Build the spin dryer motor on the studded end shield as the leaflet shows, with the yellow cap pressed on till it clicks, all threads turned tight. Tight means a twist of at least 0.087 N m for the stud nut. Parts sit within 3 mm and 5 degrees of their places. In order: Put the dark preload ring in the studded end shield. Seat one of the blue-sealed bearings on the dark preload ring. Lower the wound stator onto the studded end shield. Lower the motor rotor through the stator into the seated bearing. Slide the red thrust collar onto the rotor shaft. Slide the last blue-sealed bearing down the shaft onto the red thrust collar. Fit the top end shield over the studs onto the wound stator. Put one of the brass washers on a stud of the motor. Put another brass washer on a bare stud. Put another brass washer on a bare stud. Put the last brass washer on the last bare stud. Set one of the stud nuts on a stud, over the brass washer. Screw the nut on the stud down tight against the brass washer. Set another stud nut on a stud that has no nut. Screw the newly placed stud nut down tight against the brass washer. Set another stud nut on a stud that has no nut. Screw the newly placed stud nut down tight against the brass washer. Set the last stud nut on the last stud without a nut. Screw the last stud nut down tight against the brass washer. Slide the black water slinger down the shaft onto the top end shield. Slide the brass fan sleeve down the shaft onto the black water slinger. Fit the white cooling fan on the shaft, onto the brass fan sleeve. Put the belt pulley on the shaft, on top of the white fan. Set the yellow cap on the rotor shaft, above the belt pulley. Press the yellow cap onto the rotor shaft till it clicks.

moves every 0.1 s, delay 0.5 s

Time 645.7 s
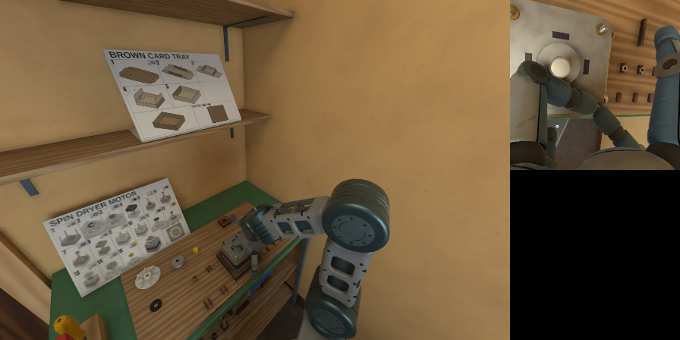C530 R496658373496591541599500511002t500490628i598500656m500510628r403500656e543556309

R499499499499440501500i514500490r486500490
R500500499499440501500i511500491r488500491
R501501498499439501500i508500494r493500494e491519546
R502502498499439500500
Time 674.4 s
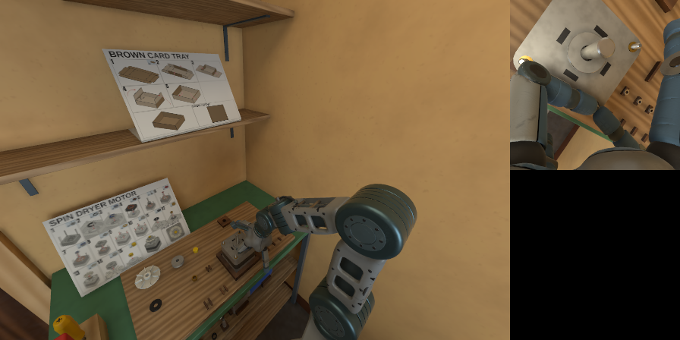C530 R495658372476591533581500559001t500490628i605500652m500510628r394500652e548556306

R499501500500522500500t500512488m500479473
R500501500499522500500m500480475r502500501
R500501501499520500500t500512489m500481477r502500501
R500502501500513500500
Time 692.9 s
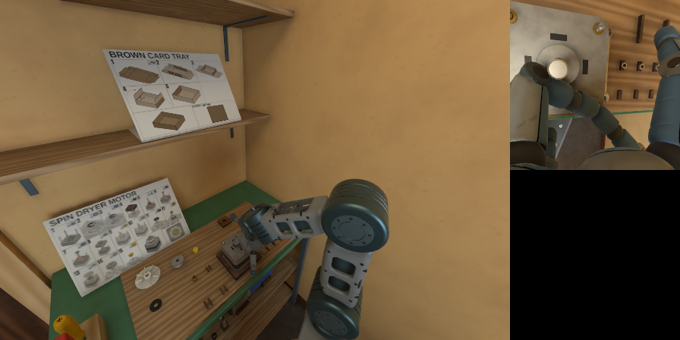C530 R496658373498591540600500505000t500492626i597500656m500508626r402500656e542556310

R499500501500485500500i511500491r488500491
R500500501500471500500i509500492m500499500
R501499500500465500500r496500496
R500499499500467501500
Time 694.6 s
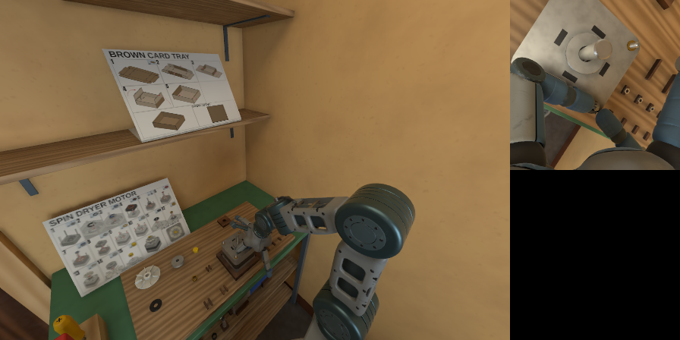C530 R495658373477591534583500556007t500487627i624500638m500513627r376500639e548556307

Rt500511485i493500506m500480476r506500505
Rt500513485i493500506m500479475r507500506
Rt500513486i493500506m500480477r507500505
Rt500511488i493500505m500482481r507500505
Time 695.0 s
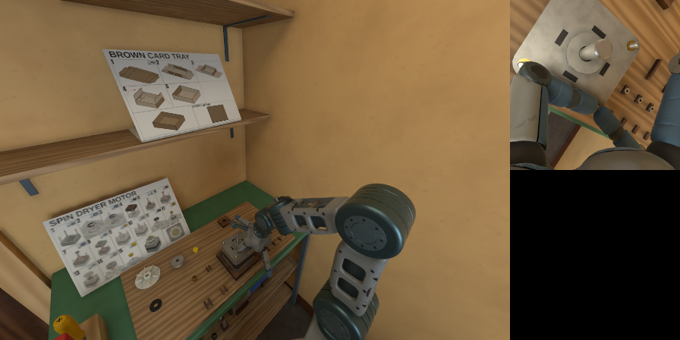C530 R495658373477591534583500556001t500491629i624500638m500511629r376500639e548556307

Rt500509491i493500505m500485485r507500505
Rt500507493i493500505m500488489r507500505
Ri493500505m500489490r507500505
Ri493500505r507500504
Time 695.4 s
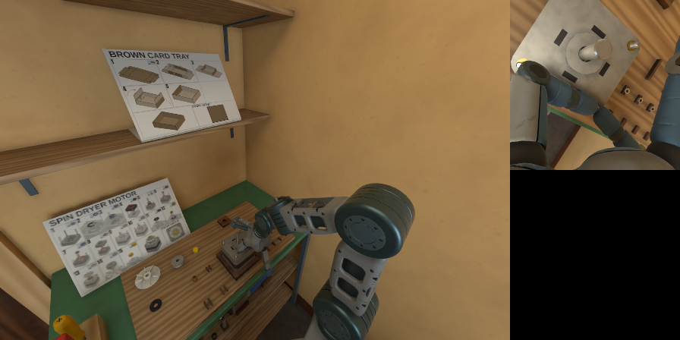C530 R495658373477591534583500556001t500490627i618500643m500511627r382500643e548556307

Ri496500503r507500504
Ri500500499r507500504
Ri503500498r507500504
hold
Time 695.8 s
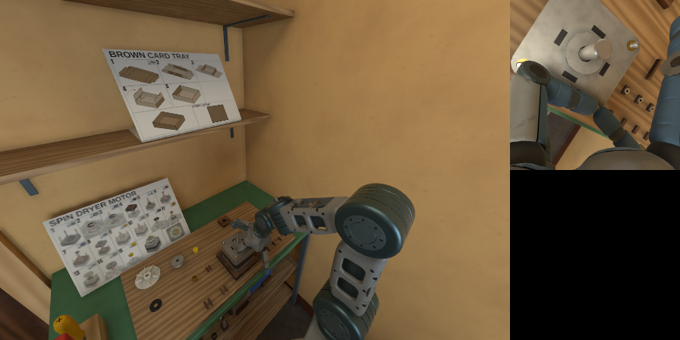C530 R495658373477591534583500556001t500490627i610500649m500511628r390500649e548556307

hold
hold
hold
hold
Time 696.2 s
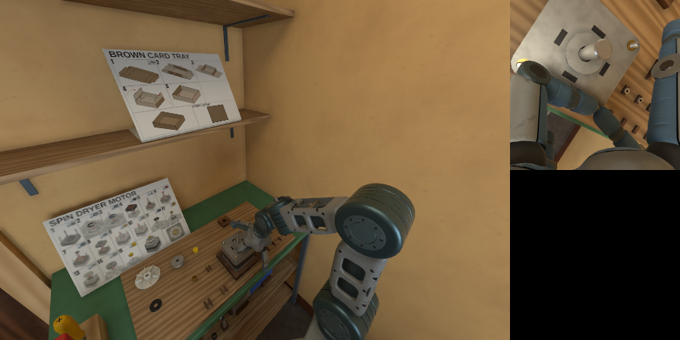C530 R495658373477591534583500556001t500490627i606500652m500511628r398500654e548556307

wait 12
R500499500500502500500
R500499500500506500500
R500499500500511500500
R500500500500517500500
R500500500500520500500
R500500500500521500500
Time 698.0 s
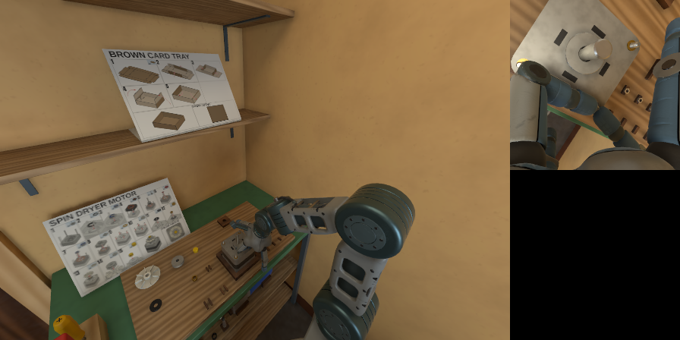C530 R495658373477591534583500556001t500490627i608500651m500511628r402500656e548556307

R500500499500521500500i501500499m500486485
R500501499500521500500t500507494m500484482
R500501500500516500500t500506496m500486484
Rt500507494m500484481
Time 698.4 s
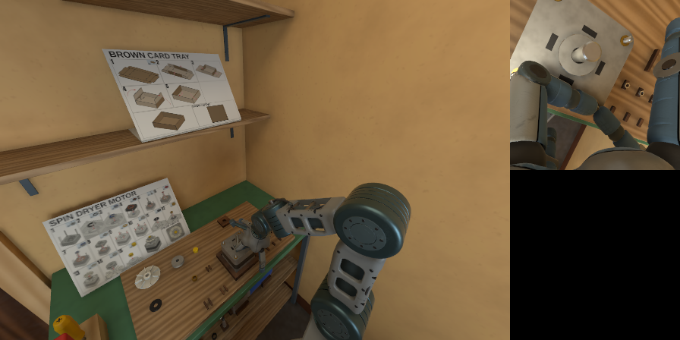C530 R495658373483591537591500542002t500490627i608500651m500511628r402500656e547556307

R499501500499502500500t500508493m500482478
Rt500510491m500481476
Rt500511490m500483479
R500500500t500511489m500482478
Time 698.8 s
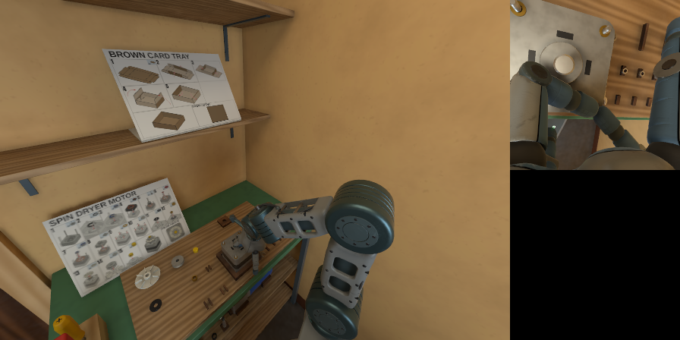C530 R496658373495591541599500512000t500491625i609500650m500511629r402500656e542556309

Rm500482477
hold
R500500500500500500500
Rt500507493m500488487
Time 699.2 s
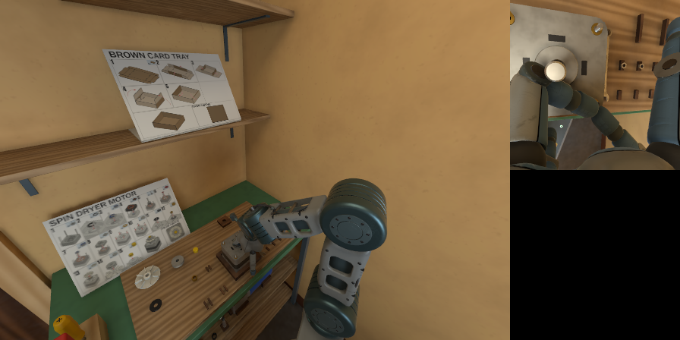C530 R496658373498591540600500504000t500492626i609500650m500508626r402500656e541556310

R499501500500499500500t500501499m500498498
Rt500498500m500502500
Rt500496500m500504500
Rt500494500m500505500
Rt500496500
Ri501500499m500503500r498500499
Rt500499501i508500494m500502501r487500492
Ri510500492m500502501r485500491
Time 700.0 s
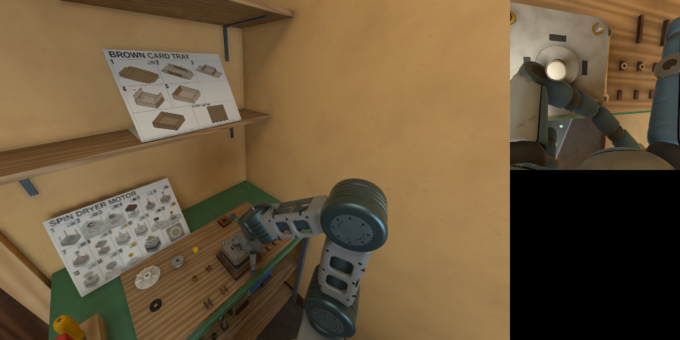C530 R495658373498591540600500505000t500491625i609500650m500509626r402500656e541556310

R500500501500495500500i510500492r485500491
R501500501500481500500t500499501i509500493m500501501r486500490
R501500501500469500500r488500491
R501499500500464500500i504500496
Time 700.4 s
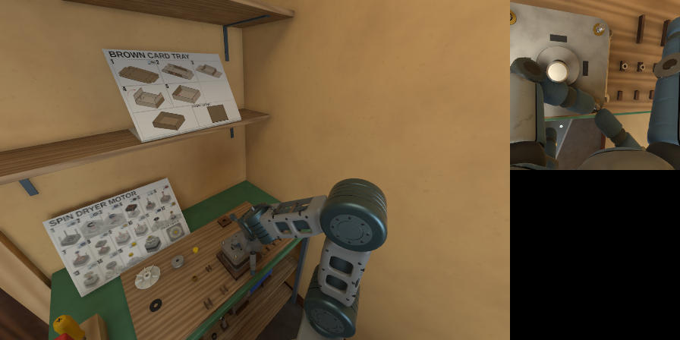C530 R495658373498591540600500505008t500486626i609500650m500514626r401500656e541556310

R500500500500469500500r495500495
R500500500500483501500
Ri501500499
hold
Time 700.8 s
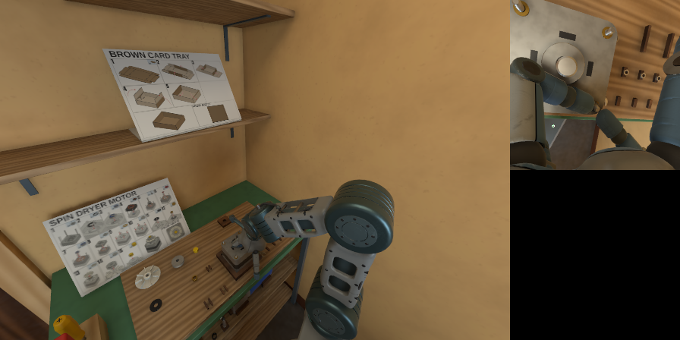C530 R495658373490591539597500524011t500485627i621500641m500515627r383500644e543556309

hold
Rt500505500m500495500
hold
Rt500505500
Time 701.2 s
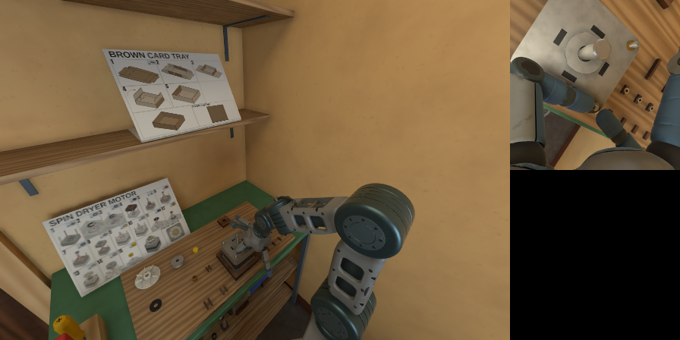C530 R495658373477591533582500557011t500485627i623500639m500515627r377500639e548556307

Rt500505500m500495500
Rt500499500m500495500
Rt500505495i499500501m500492493r501500501
Rt500510488i496500504m500485482r504500504
Rt500515483i493500506m500481474r507500506
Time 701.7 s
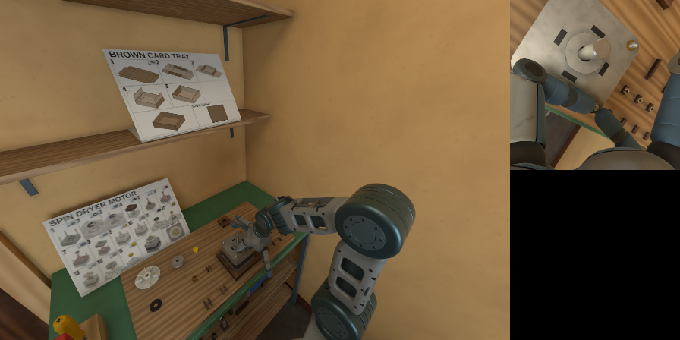C530 R495658373477591533583500556007t500487627i624500638m500513627r376500638e548556307

Ri493500506r507500506
Rt500515484i493500506m500480474r507500506
Ri493500505r507500505
Ri493500505r507500505
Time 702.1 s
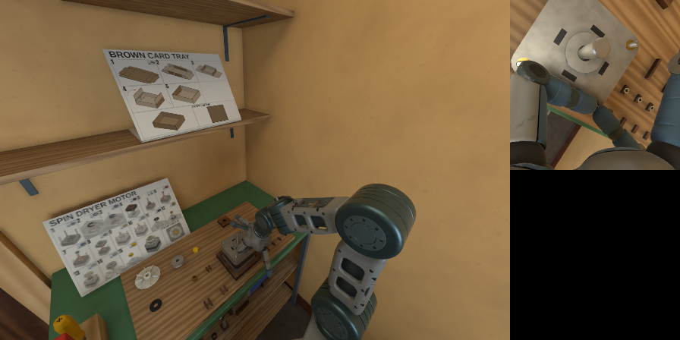C530 R495658373477591534583500556001t500489628i624500638m500510629r376500638e548556307

Ri494500504r506500504
Ri493500505r507500504
Ri493500504r506500504
Ri495500503r506500504
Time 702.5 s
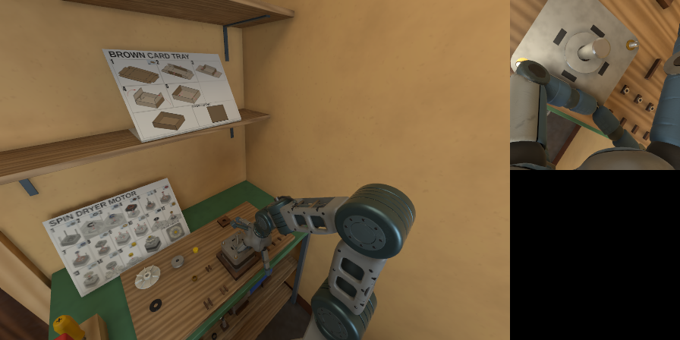C530 R495658373477591533583500556001t500489628i617500644m500510628r383500645e548556307

Ri499500500r506500503
R500500500500504500500i497500501r502500501
R500500500500509500500
R500500500500514500500i495500503r502500501
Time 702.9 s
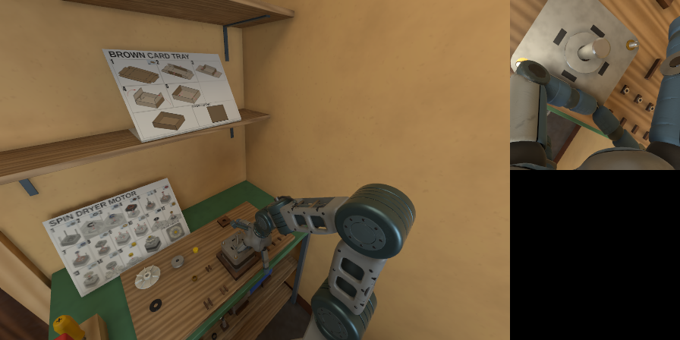C530 R495658373477591533583500556001t500489628i609500650m500510628r391500650e548556307

R500500500500518500500i494500503
R500500500500521500500
R500500500500521500500i498500501m500479473
R500501500500516500500t500513488i499500500m500479472r501500500
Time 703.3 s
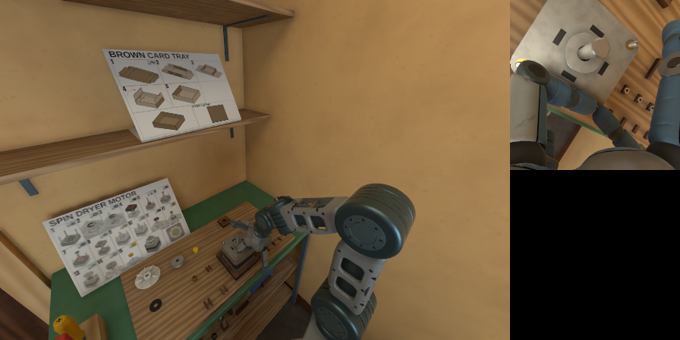C530 R495658373478591534584500554001t500489628i605500652m500510628r398500654e548556307

R499501500500510500500
R499501500500508500500m500479470r502500500
R499501500500507500500r503500501
R500501501500507500500
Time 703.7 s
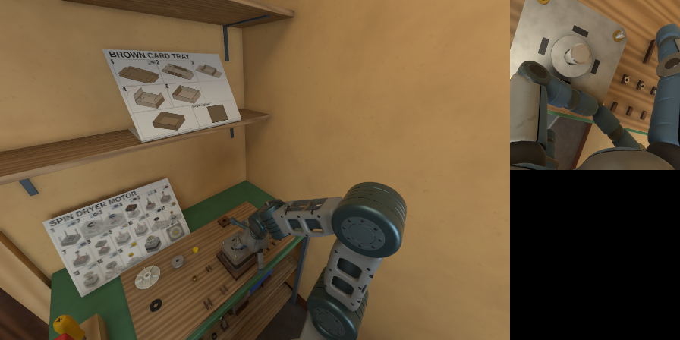C530 R495658373487591539595500532000t500491626i598500656m500510629r399500655e546556308

R500501501499506500500m500481476r501500501
R500501501500504500500
hold
hold
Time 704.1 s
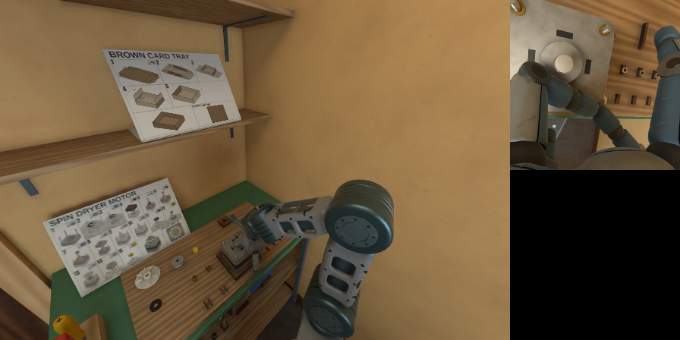C530 R496658373495591541599500514000t500491626i597500656m500510629r401500655e543556309

Rt500509492m500485482
Rt500503497m500494494
R500502501t500499500m500501500
Rt500497500m500503500
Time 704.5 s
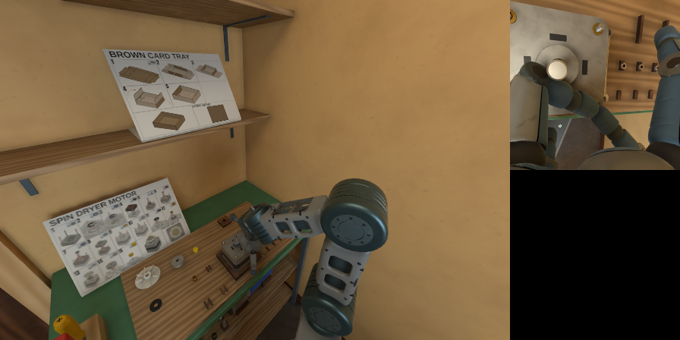C530 R496657373498591541600500505000t500492626i597500656m500508627r403500656e541556310

Rt500494500m500506500
Rt500493501i512500493m500508501r487500493
Rt500495501i515500492m500507501r482500489
Rt500498501i520500488m500503501r481500488
R500500500499498500500t500500501i516500489r486500490
R500499500499485500500i512500491r489500491
R500499500500471500500i507500494
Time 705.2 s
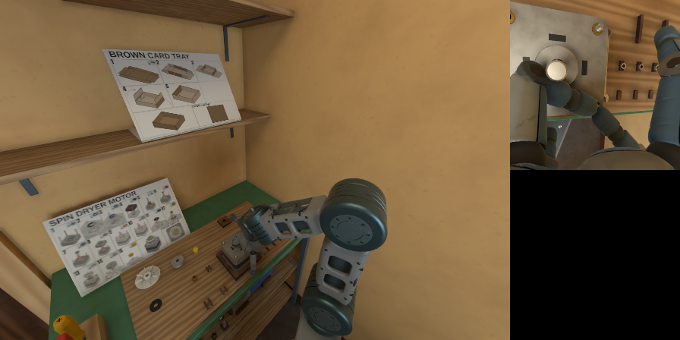C530 R496658373498591541600500505002t500489626i597500656m500510626r403500656e541556310

R500499500500465501500i504500496
R500500500500466501500r498500498
R500500500500478501500
Rr499500499
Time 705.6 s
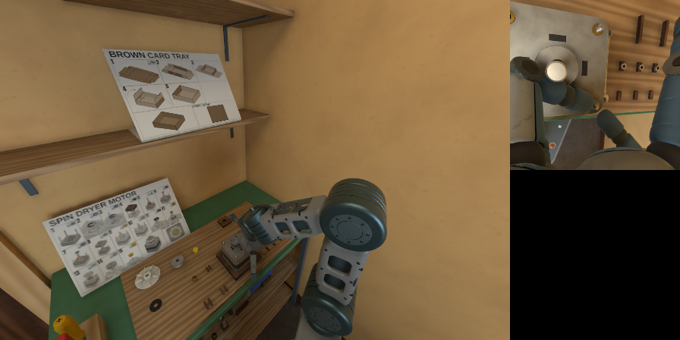C530 R496658373498591541600500506012t500484627i616500645m500516627r384500645e541556310

hold
hold
Rt500505500m500495500
hold
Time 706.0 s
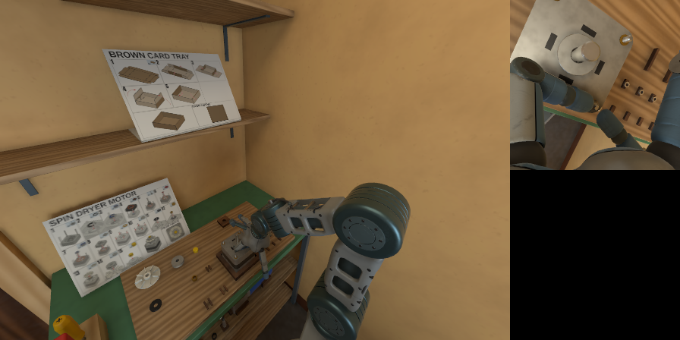C530 R495658373480591535586500551012t500485627i623500639m500516627r377500639e547556307

Rt500505500m500495500
Rt500505500m500495500
Rt500500499m500495500
Rt500500499m500499499
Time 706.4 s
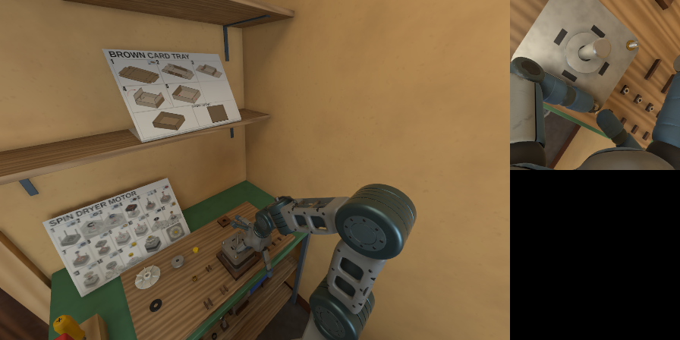C530 R495658373477591534583500556012t500485627i624500638m500516627r376500638e548556306

Rt500506494i497500503m500491491r503500503
Rt500512488i495500505m500485482r505500504
Rt500515484i493500506m500480475r507500506
Rt500513486i493500505r507500505
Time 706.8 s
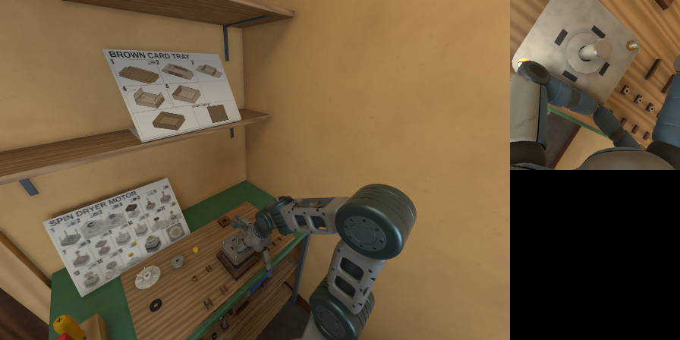C530 R495658373477591534583500556001t500490628i624500638m500511628r376500638e548556306

Rt500513487i493500505m500481478r507500505
Ri493500505r507500505
Ri493500505r507500505
Ri493500505r507500505
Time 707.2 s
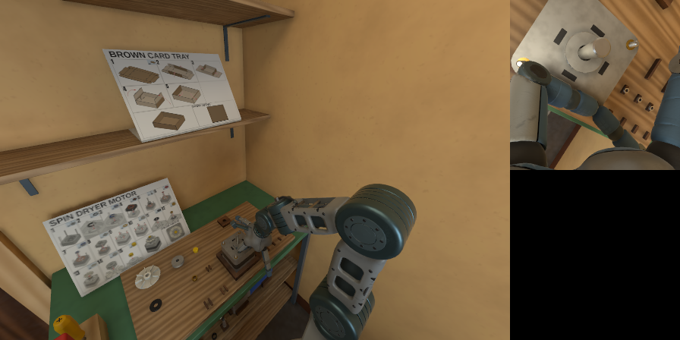C530 R495658373477591534583500556000t500492626i621500641m500508626r379500641e548556306

Ri493500505r507500504
Ri493500504r507500504
Ri494500503m500481477r508500504
R500501500500504500500
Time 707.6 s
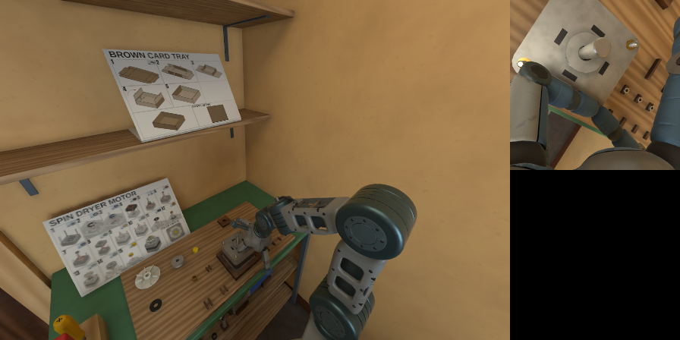C530 R495658373477591534583500556000t500492626i612500647m500508626r387500647e548556306

R500501500500509500500i496500502r505500503
R500501500500514499500i495500502r504500502
R500501501500518499500
R500501501500521500500
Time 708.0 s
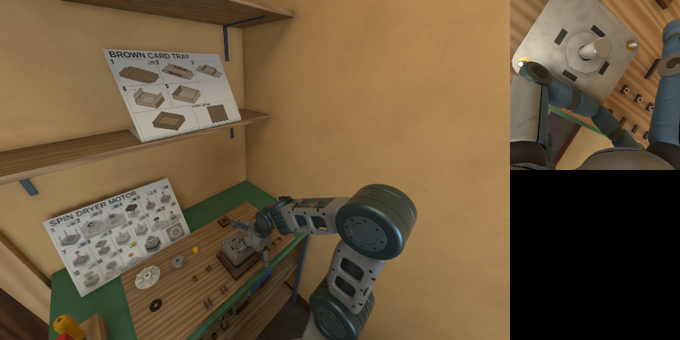C530 R495658373477591534583500556000t500492626i604500653m500508626r395500652e548556306

R500501501500521500500
R500501501500521500500
R500501501500520500500
R500501501500513500500
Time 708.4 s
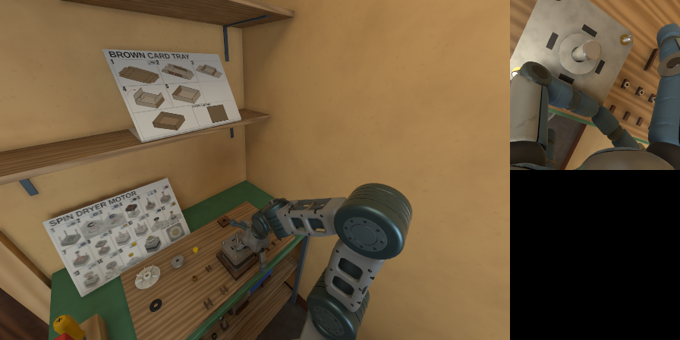C530 R495658373483591537590500543000t500492626i599500655m500508627r401500655e547556307

hold
hold
Rt500510491m500485482
Rt500503497m500494494
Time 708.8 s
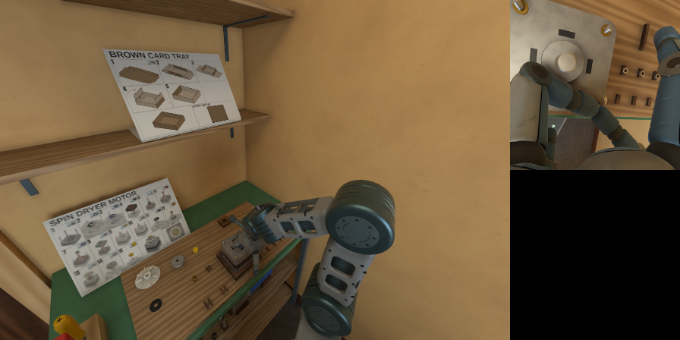C530 R496658373495591541599500513000t500492626i597500656m500508627r402500655e543556309

Rt500499500m500501500
Rt500496500m500503500
Rt500494500m500506500
Rt500493501i512500493m500508501r488500494
Rt500496501i518500490m500506501r485500492
Rm500503501r482500489
R500498500499500500500t500500501i517500489r486500490
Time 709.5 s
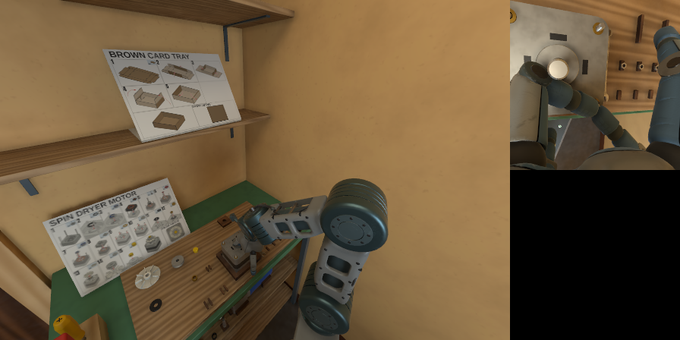C530 R496658373498591541600500506000t500492626i597500656m500508627r402500655e541556310

R500487501495500500500i511500491m500499500r488500491
R500474501492500500500i509500493r491500493
R500462501489499499500
R500455503486496499500
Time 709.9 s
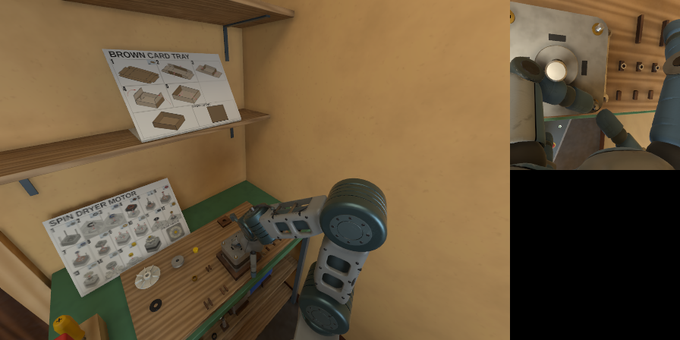C530 R496658373498591541600500505012t500485627i609500649m500516627r392500650e541556310

R502453507485492499500
R507455512486489498500i501500499
R514466522490488498500
R520481532494488499500e495503522
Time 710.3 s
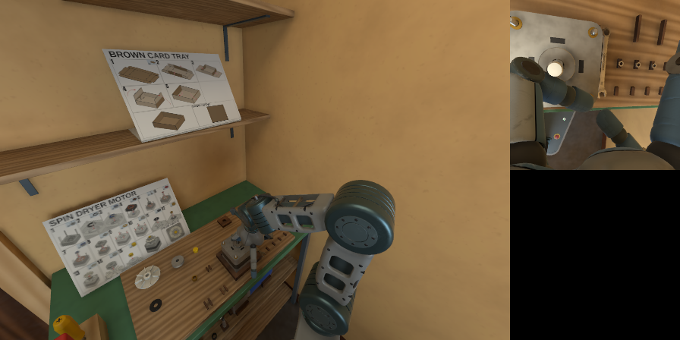C530 R496650373498594533600500506012t500485627i622500640m500515627r377500640e543556309

R524500537499488501500
R526515538503488503500
R524522537505488504500
R523525536506488504500
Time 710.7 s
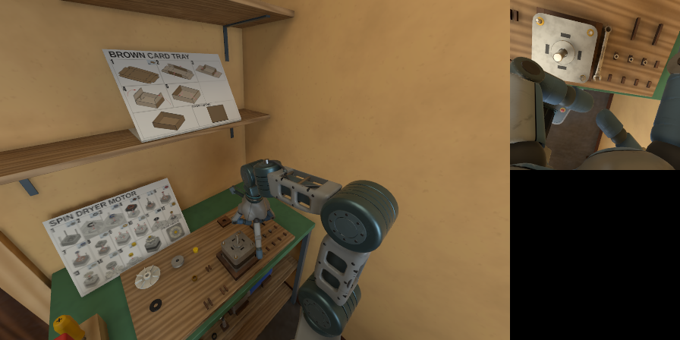C530 R498631376497599514598501519011t500485627i623500639m500515627r376500638e543556309

R520532531502488503500
R515540524498488501500
R510546518496488499500
R507547512495489498500
